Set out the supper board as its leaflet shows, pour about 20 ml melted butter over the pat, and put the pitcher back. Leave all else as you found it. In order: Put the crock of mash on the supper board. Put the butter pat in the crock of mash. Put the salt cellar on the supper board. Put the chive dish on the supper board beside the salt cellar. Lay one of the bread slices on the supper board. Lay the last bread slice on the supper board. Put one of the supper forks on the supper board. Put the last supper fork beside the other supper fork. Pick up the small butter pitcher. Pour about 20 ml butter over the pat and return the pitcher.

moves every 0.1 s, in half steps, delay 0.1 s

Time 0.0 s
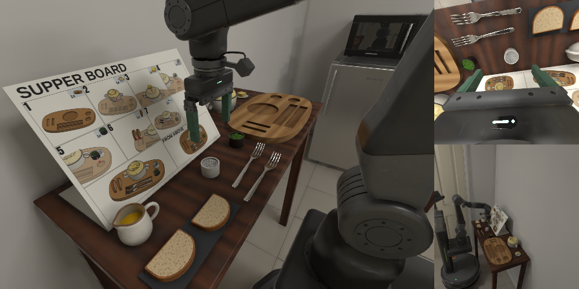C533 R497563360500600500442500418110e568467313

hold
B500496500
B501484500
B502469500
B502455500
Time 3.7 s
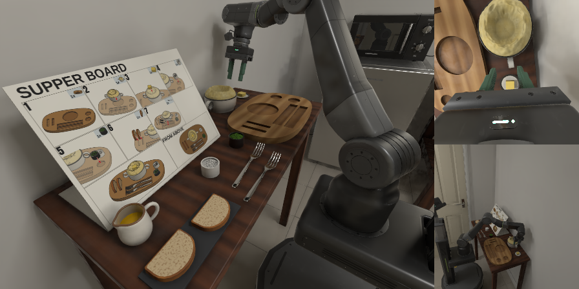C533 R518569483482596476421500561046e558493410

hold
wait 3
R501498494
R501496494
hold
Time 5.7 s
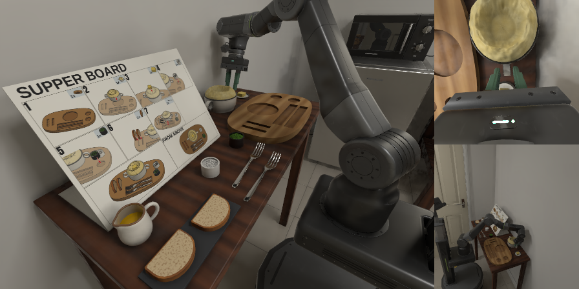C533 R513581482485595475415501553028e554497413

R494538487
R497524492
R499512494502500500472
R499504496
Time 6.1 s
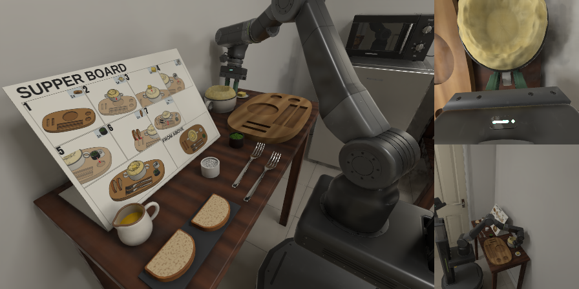C533 R512588480485596475415500553028e553498413

R499502496
hold
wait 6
R499492496
R499486496
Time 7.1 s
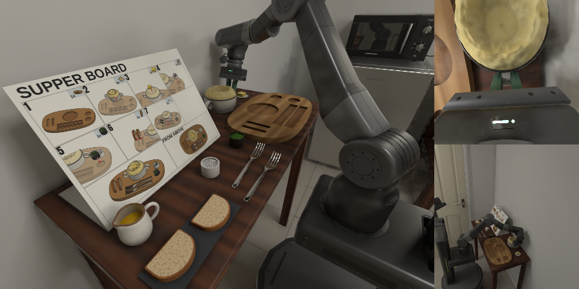C533 R512589480485596476416500554015e552498413

R501472496
R501460496
R501452496
R500446498
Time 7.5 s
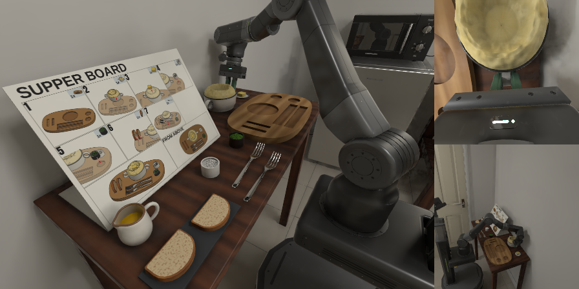C533 R512584479486596477415500553015e553496411

R502454498
R502466496
R501480496
R498486498493500505500
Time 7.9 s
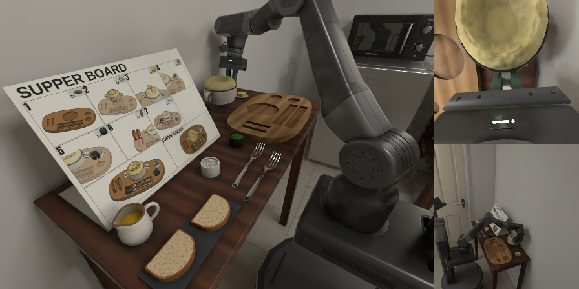C533 R512577480486596477415500553015e554494409

hold
hold
hold
R501490494494500503500
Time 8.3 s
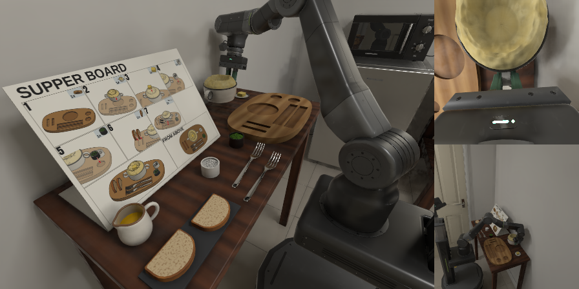C533 R512577480485596476415500553015e554495410

hold
hold
hold
R505492495495500505500
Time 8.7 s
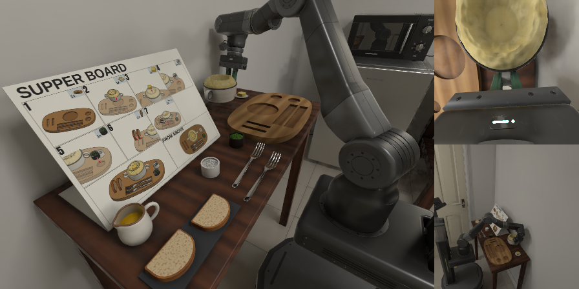C533 R512577480485596476415500553015e554495410

R515490492
R528486485
R545484477494500503500
R562484472
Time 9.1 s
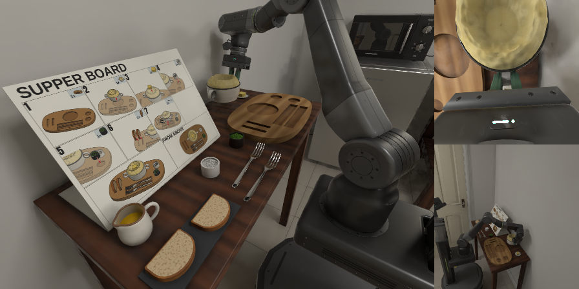C533 R518576477484596475415500553015e558492408

R574484469
R579484466
R581486464494502503500
R581490464
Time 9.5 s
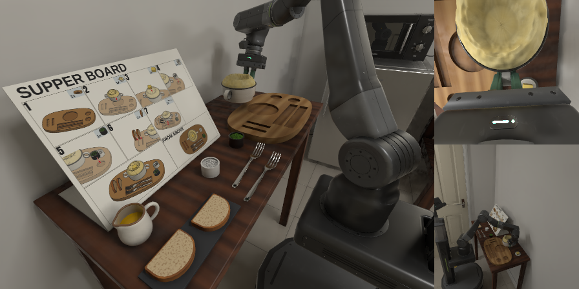C533 R532574472484595475415500553015e564486403

R581494464
R577496465494500503500
R560500471
R543504479494502503500
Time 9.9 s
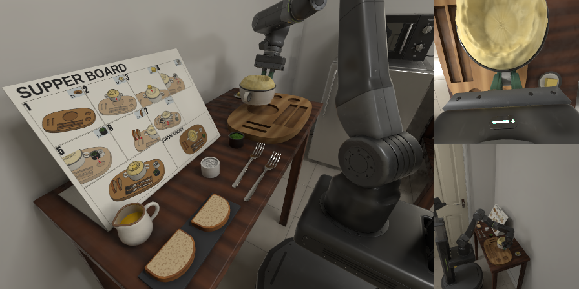C533 R550575465483595474415499553015e574480396

R524508487
R511510493
R502508496
R501504496
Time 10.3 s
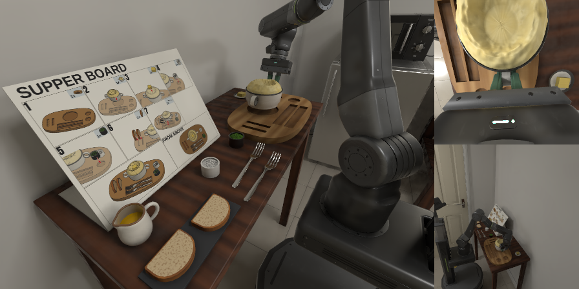C533 R554578463483595474416500554015e575480396

hold
R501494496
hold
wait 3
R500496498
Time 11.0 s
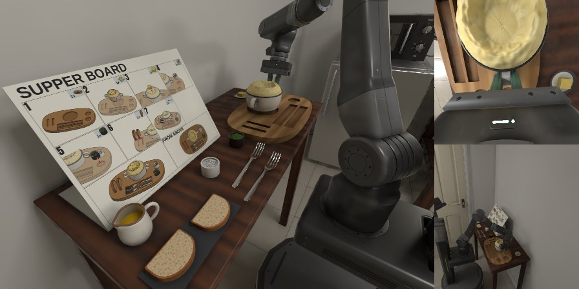C533 R554579463483595474416500554015e575480397

R501498496494500503500
R501502496
R501502496493500505500
R501506496
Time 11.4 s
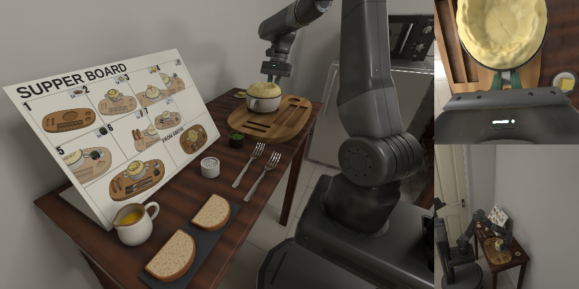C533 R554581463483595473416500554015e575481398

R502506498
R500508498
R501506496
R501504496
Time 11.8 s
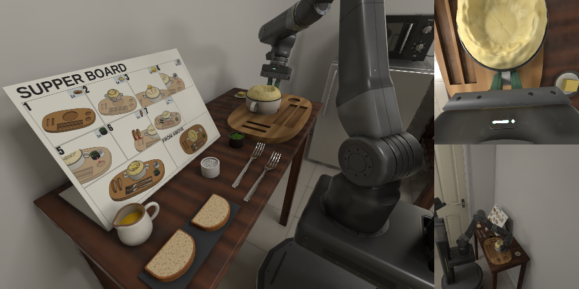C533 R554584464483595473416500554015e575482400

R501500496
R501498496
R499502496500500500523
hold
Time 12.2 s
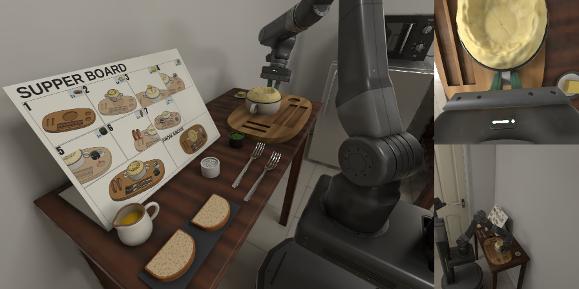C533 R554585463482594472416500554015e575482400

R501500496500500500500
R501500496
hold
hold
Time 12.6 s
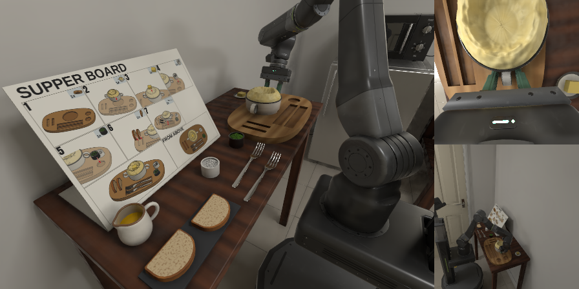C533 R554586463483595473416500554038e574482400

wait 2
R500498498
R500496498
R502490500
R504480502
R507464507
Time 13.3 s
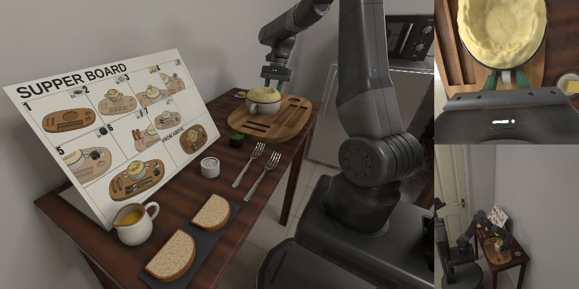C533 R554584464483595472416500554038e575482400

R509448511
R510438517
R505436523502502498500
R490448533504504497500
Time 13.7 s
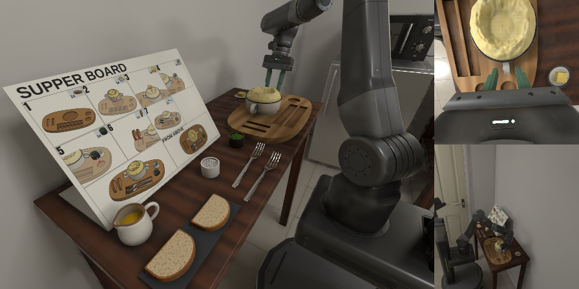C533 R556574467483595473416500554038e576481398

R470468545509504493509
R446498562516506488500
R424522573520510484514
R415540580522512485500
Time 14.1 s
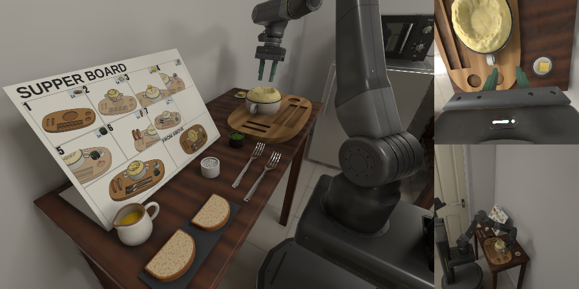C533 R545570481490598483419501559038e570485403

R415546580522512485500
R427546567520510486500
R443542551517508490500
R468534530513504496500
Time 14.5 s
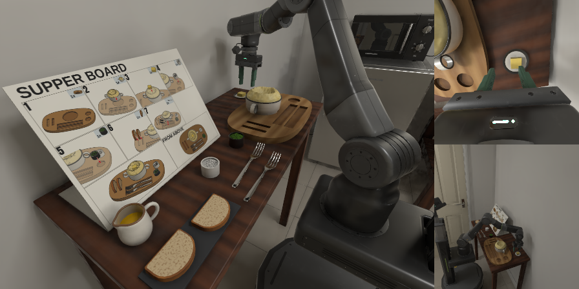C533 R531579494498600496423501564052e560493411

R484526512506502499500
R496518503
R498512498
R500504498
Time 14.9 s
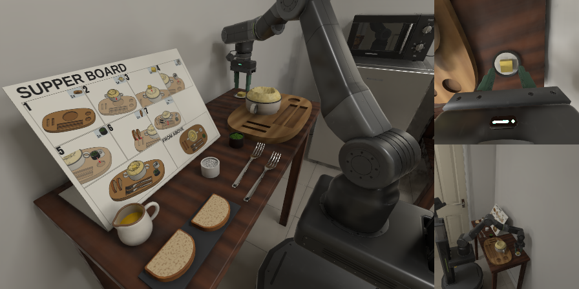C533 R528584497500600500424500565052e556497414

R500500498
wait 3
R501498496500500500490
hold
R500502498
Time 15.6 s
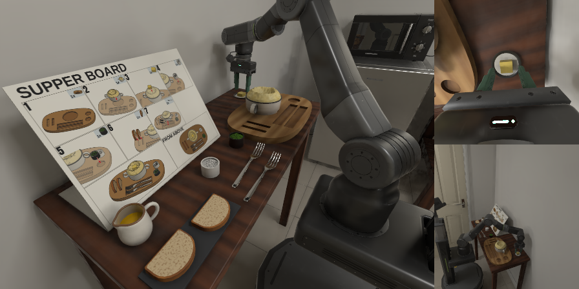C533 R528585497500600500424500565052e556497414

R500508498500498498500
R498514498
R499516496
R501514496
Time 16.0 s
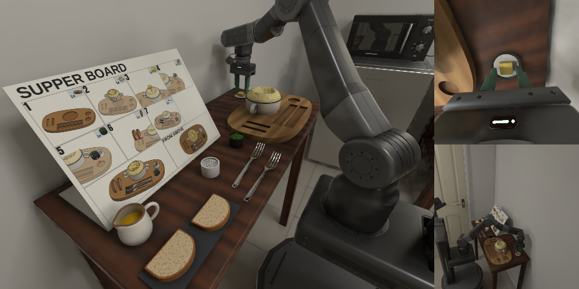C533 R527587497500600500424501565042e555498414

R500508498502500500484
R500504500
R500502498
hold
hold
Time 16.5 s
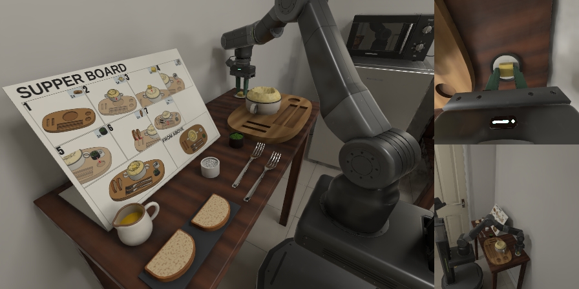C533 R527589497500600500424500565029e555498415

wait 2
R500500498
R501496496
R501486494
R504470486500498500500
R509456475
R516444454500496500500
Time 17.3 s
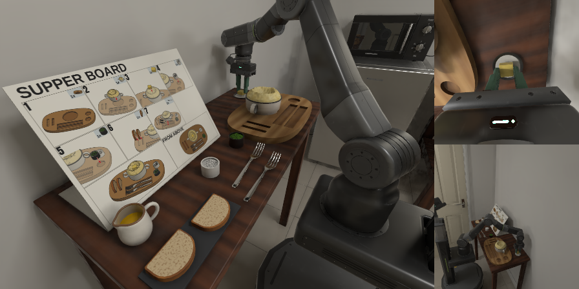C533 R528584495500600500423500564029e556495412

R523436432500494500500
R527428415500494500500
R530426405498494500500
R535432398498492500500
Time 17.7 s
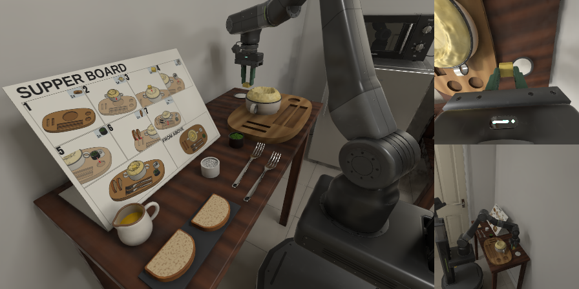C533 R533572481500600501421500561029e562485400

R536442394498492500500
R536460394500492500500
R533480397500492500500
R529498415498494500500
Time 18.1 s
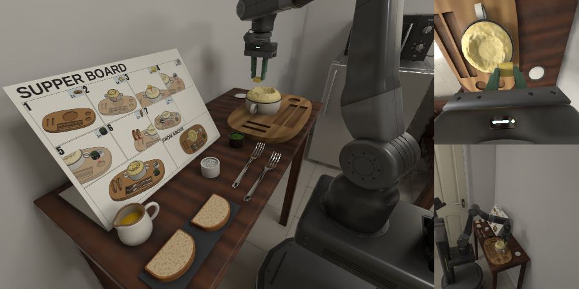C533 R541561456500600501417499555029e575472375

R520510440498496500500
R510516467
R504516486
R501514496
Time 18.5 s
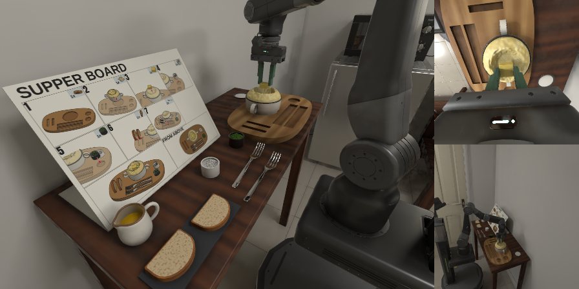C533 R544564448500600500416500554029e578470369

R500510498
R500506498
hold
hold
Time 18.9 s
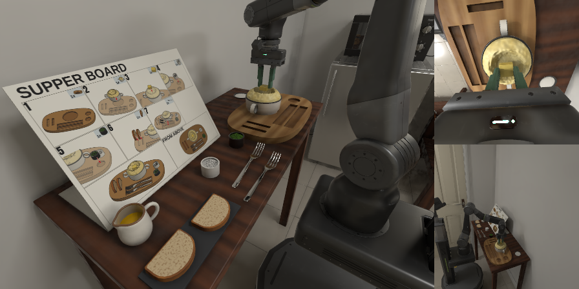C533 R544566448500600500416500554029e578470370

hold
hold
hold
R500498500
hold
R500500500
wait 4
R500502498
R502506498
